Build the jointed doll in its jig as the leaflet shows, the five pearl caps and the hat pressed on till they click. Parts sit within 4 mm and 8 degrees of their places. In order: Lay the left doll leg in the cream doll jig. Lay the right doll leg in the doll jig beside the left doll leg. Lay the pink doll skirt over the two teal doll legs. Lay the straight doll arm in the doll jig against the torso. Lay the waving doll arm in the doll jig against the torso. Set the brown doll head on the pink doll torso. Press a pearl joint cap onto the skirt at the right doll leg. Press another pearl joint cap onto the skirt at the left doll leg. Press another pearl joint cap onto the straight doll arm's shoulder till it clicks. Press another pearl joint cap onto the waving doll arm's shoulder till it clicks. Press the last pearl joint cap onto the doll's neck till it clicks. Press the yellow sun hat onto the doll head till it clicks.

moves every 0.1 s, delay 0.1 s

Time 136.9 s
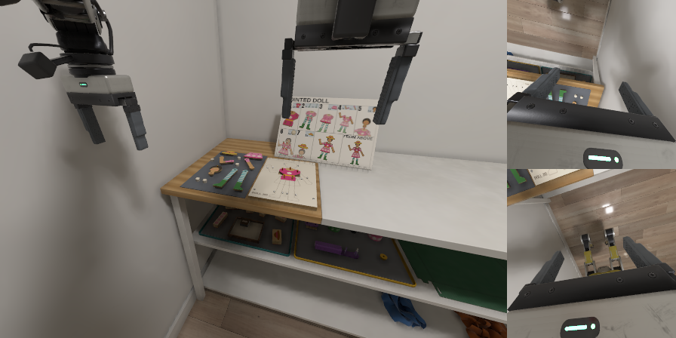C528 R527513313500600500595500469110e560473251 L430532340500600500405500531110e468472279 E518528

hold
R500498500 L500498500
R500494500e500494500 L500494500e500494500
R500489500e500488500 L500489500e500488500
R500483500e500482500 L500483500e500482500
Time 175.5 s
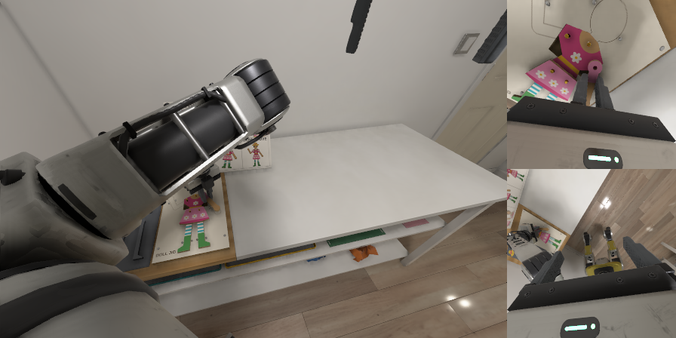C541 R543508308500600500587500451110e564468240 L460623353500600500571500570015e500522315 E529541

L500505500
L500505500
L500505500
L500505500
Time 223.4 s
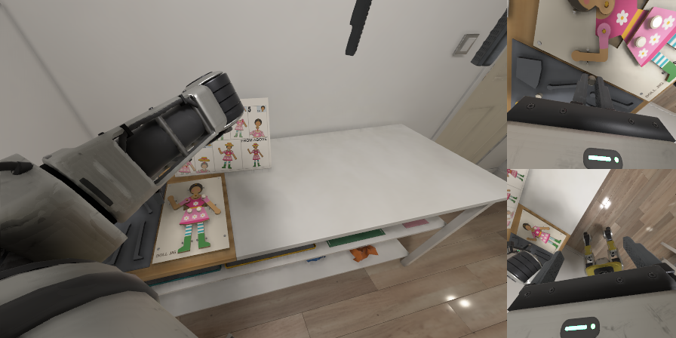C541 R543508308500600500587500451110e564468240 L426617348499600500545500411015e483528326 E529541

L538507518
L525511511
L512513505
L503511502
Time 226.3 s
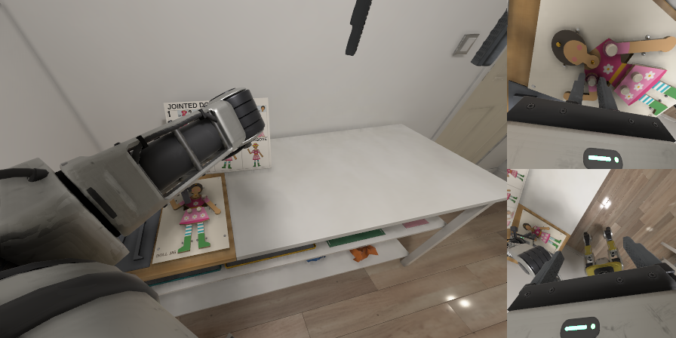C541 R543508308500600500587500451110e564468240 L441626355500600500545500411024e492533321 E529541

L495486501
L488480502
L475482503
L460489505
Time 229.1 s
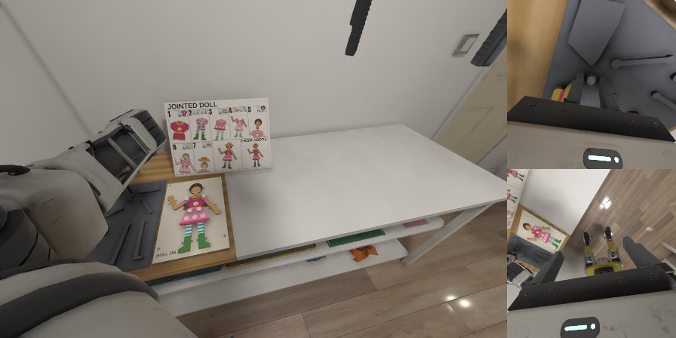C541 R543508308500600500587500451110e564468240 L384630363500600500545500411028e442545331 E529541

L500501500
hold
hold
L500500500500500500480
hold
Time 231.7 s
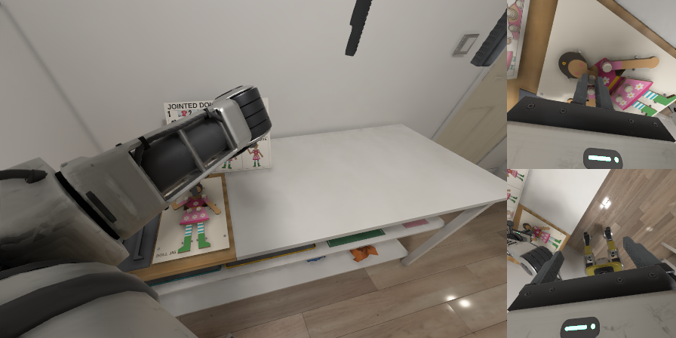C541 R543508308500600500587500451110e564468240 L447623360500600500545500411015e495532319 E529541

hold
hold
L500502500
L500504500
L500505500
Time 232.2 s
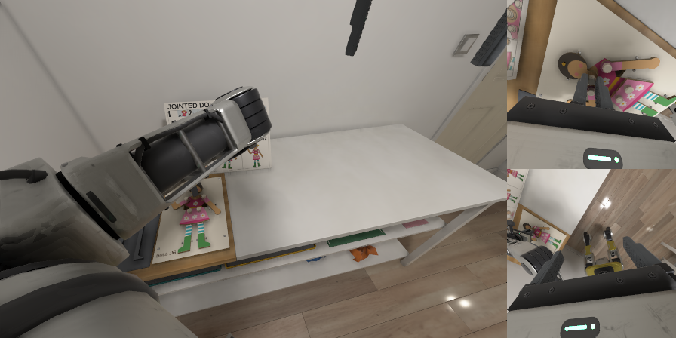C541 R543508308500600500587500451110e564468240 L447623360500600500545500411015e495532319 E529541

L500504500
L500504500
L500505500
L500505500
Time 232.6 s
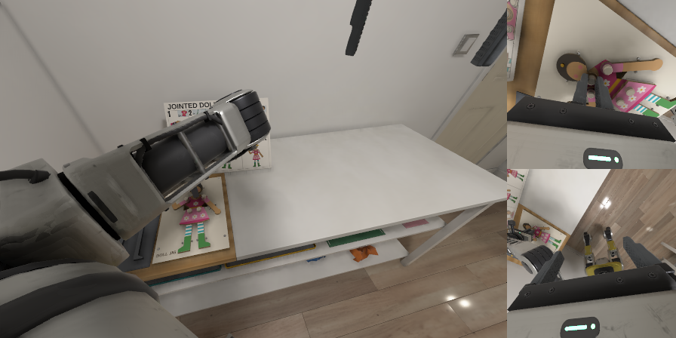C541 R543508308500600500587500451110e564468240 L447625360500600500545500411015e494533320 E529541

L500505500
hold
hold
L500502501
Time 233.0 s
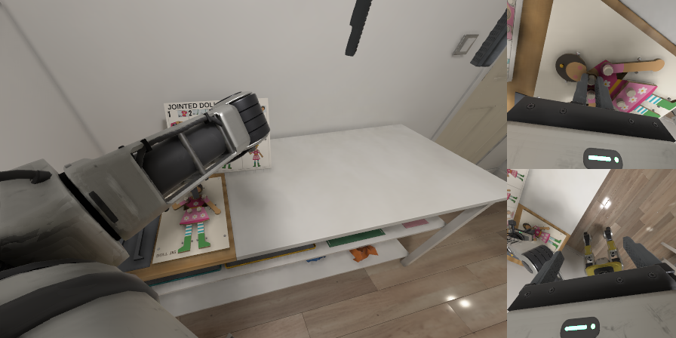C541 R543508308500600500587500451110e564468240 L447626360500600500545500411015e494534320 E529541

L500501501
L500500501
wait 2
L500500501501500500510
L500500501501500500509
hold
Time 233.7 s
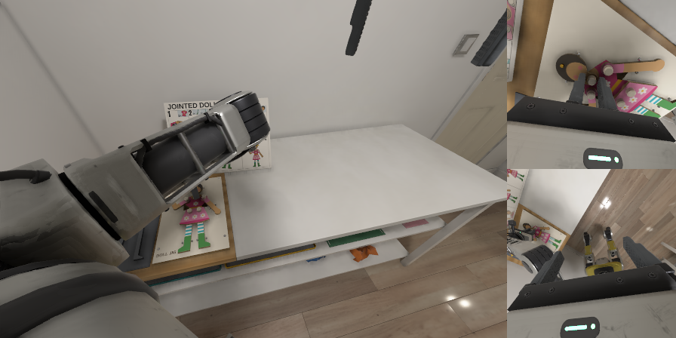C541 R543508308500600500587500451110e564468240 L447625360500600501545501411025e494533320 E529541

hold
L500497499
L499491499
L493485500
L483481501500501500500
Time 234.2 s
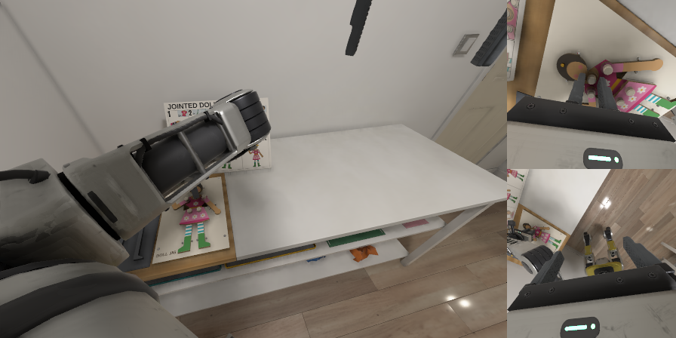C541 R543508308500600500587500451110e564468240 L447624360500600501545501411024e495532319 E529541

L468483503500502500500e480490512
L453491504499503500500e466497519
L442498506499505500500
L436501506500506500500
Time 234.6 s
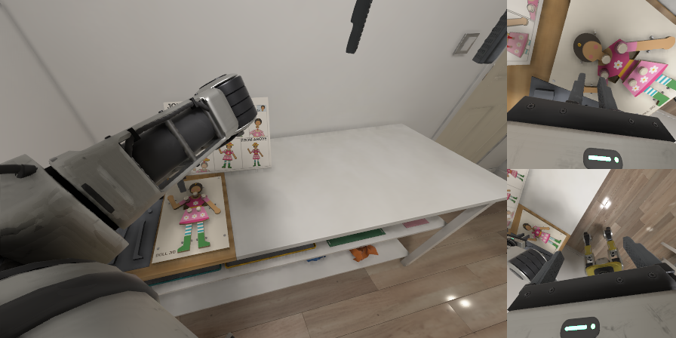C541 R543508308500600500587500451110e564468240 L431617362500600500542500409024e481529327 E529541

L435500505500506500500
L435500505500507500500
L435500506501507500500
L434500506501506500500
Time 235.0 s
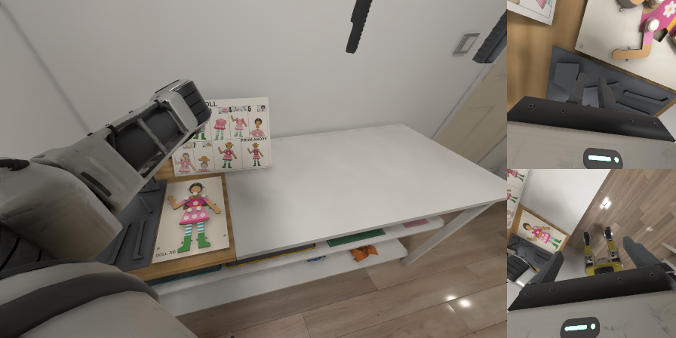C541 R543508308500600500587500451110e564468240 L407617364500600500534500406024e464533332 E529541

L437500505500506500500
L442500505500505500500
L451503505501503501500
L462509504501502501500
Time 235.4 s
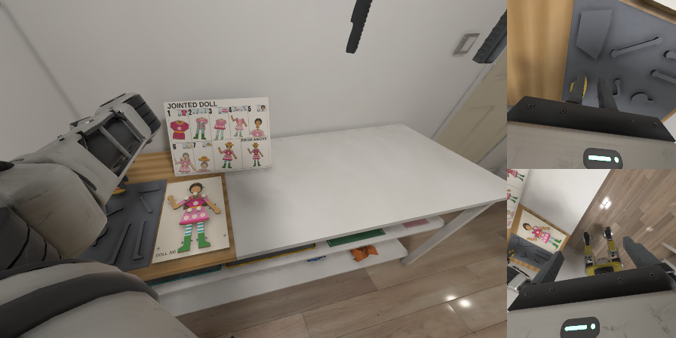C541 R543508308500600500587500451110e564468240 L377617367501600500525499403024e432540329 E529541

L476512503501502500500
L489513502
L497510502
L500505501
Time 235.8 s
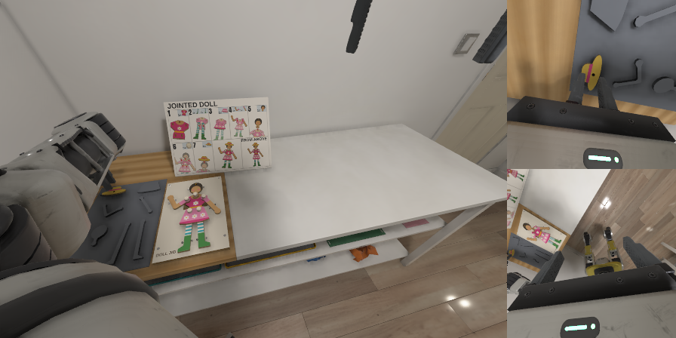C541 R543508308500600500587500451110e564468240 L368621367500600500522500403024e422545325 E529541

hold
hold
hold
L500501501500500500526
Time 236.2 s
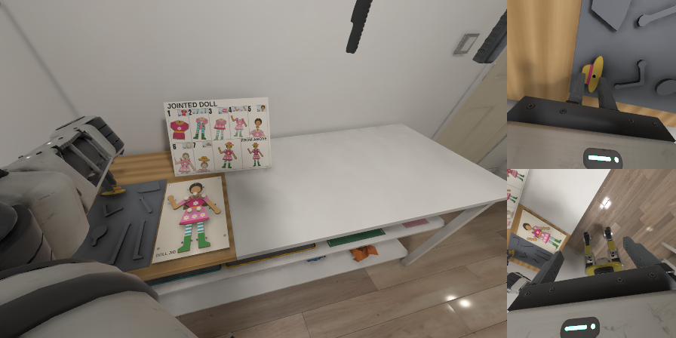C541 R543508308500600500587500451110e564468240 L368622368500600501522500403024e422546324 E529541

L500502500
L500502500
L500503500
L500505500
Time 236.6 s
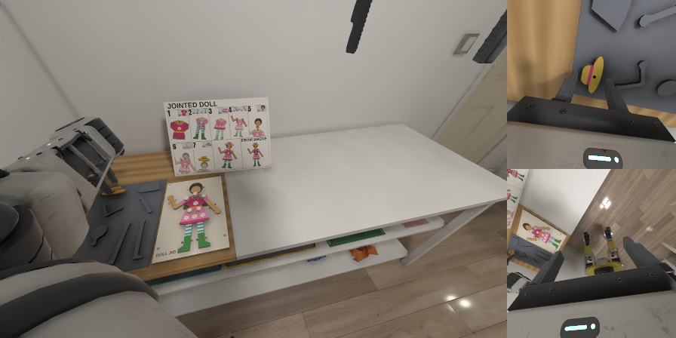C541 R543508308500600500587500451110e564468240 L368623368500600501522500403050e421546324 E529541

L499508500
L500510500
L500509500
L500506501
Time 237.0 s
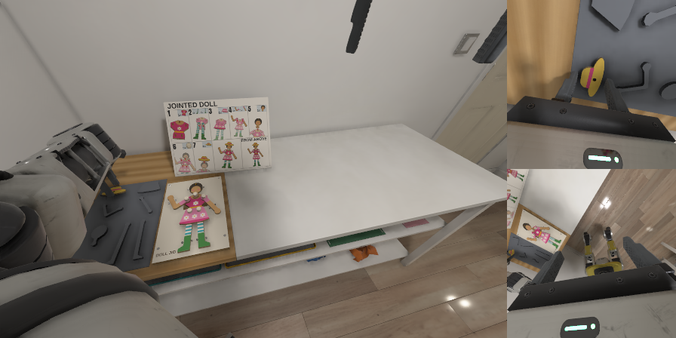C541 R543508308500600500587500451110e564468240 L368627368500600500522500403050e419549322 E529541

L499504500
hold
L500501500
hold
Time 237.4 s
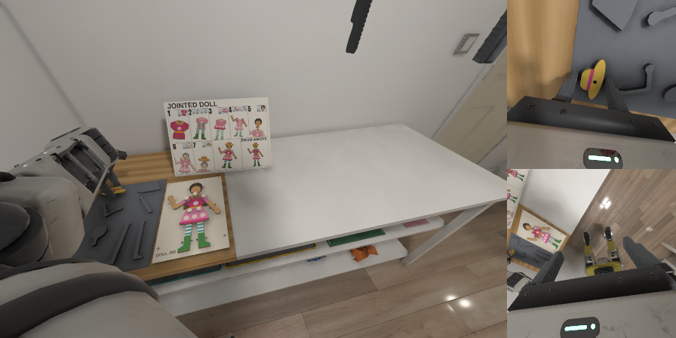C541 R543508308500600500587500451110e564468240 L368628368500600501523500403050e418550322 E529541

hold
L500500500500500500479
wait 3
L500499500
L500494500
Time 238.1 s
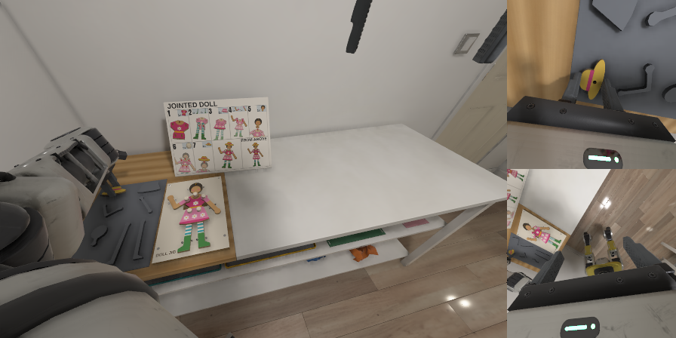C541 R543508308500600500587500451110e564468240 L368628368500600501523500403037e418550322 E529541

L501487500
L506478501
L515473502
L534479503
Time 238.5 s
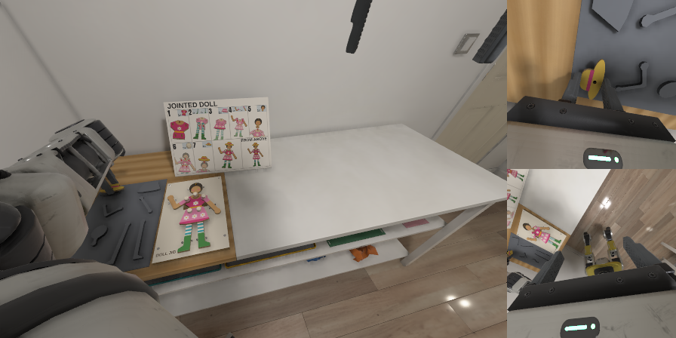C541 R543508308500600500587500451110e564468240 L369623368500600501523501403037e422546325 E529541

L551489505
L561497507
L565500507499501500500
L566500507
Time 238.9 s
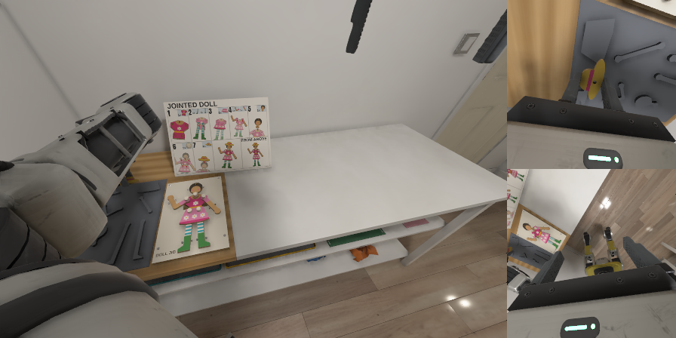C541 R543508308500600500587500451110e563468240 L391617370500600501522501403037e451536332 E529541

L566500507
L566500507500501500500
L565501506
L561500506
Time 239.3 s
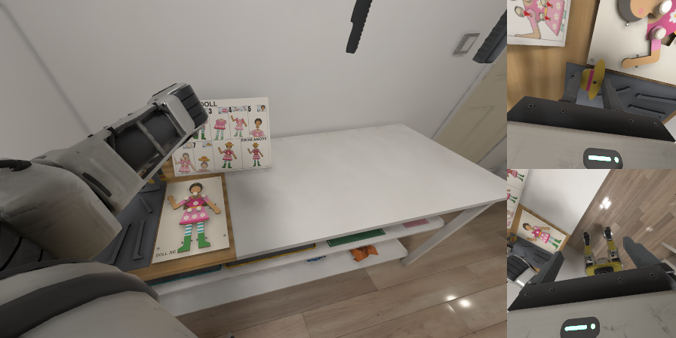C541 R543508308500600500587500451110e564468240 L416617373500600501521501402037e468533331 E529541

L554501506
L543506505
L532512503
L518515502
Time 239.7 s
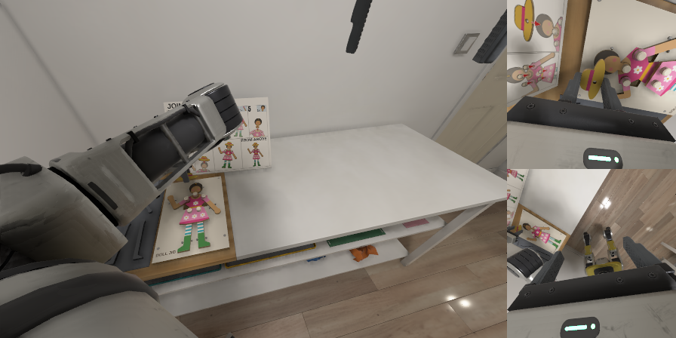C541 R543508308500600500587500451110e563468240 L441618375500600501521501402037e485533325 E529541

L507513501
L501507500500501499500
L500503500
L500500500
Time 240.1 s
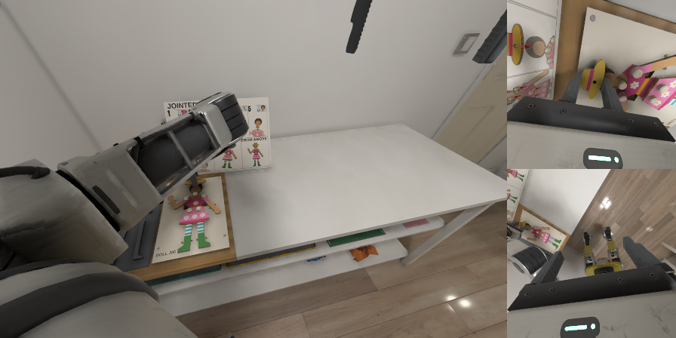C541 R543508308500600500587500451110e564468240 L444623375500600501520501402037e485535325 E529541

hold
L500500500
L500502500
L500504499
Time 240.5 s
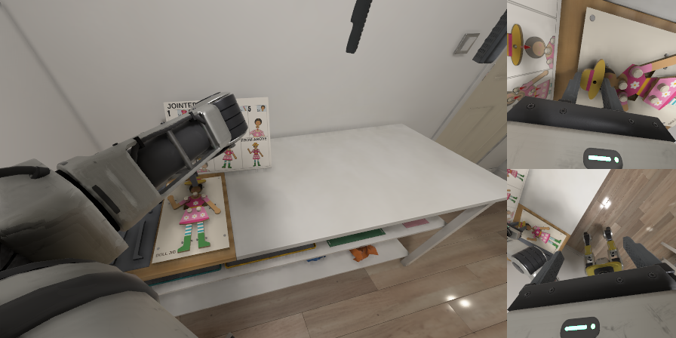C541 R543508308500600500587500451110e564468240 L444623375501600501520500402037e485536325 E529541

L500504500
L500504500
L500505500
L500505500
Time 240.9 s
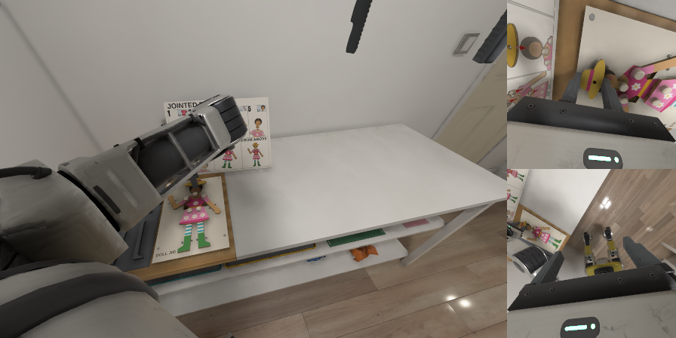C541 R543508308500600500587500451110e564468240 L444625375501600500520500402037e484537325 E529541

L500505500
L500505500
hold
hold
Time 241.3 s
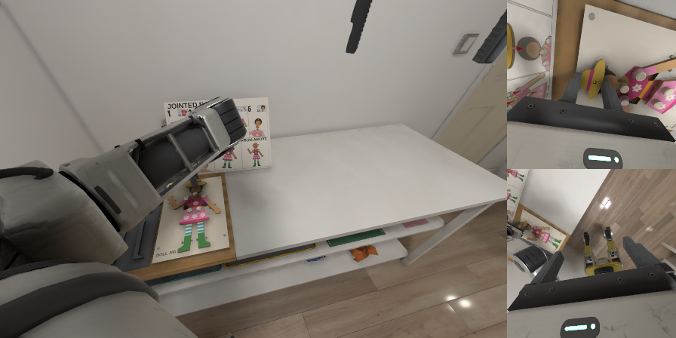C541 R543508308500600500587500451110e564468240 L444626375500600500520500402037e484537325 E529541

L500502500
L500500500
hold
hold
